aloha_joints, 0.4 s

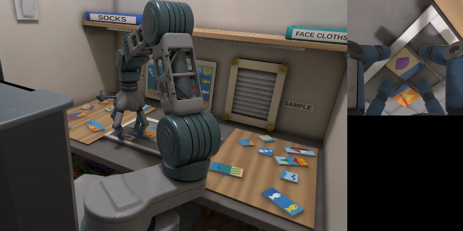R joints 29 -86 20 104 0 56 58, 411 242 44, 0 0 -100, 100 0 0, 65, tips 0 -42 158, 42 0 158, 0 42 158, -42 0 158. Torso joints 538. Base. Camera -268 -282 455, 83 42 -37, 47 -88 6
[0.501, -1.506, 0.348, 1.810, 0.004, 0.983, 1.006, 0.41, 0.000, -0.042, 0.158, 0.042, 0.000, 0.158, 0.000, 0.042, 0.158, -0.042, 0.000, 0.158, 0.538, 0.000, 0.000, 0.000]

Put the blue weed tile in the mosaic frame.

[0.558, -1.520, 0.274, 1.866, 0.004, 0.999, 0.872, 0.53, 0.000, -0.051, 0.158, 0.051, 0.000, 0.158, 0.000, 0.052, 0.158, -0.051, 0.000, 0.157, 0.538, 0.000, 0.000, 0.000]
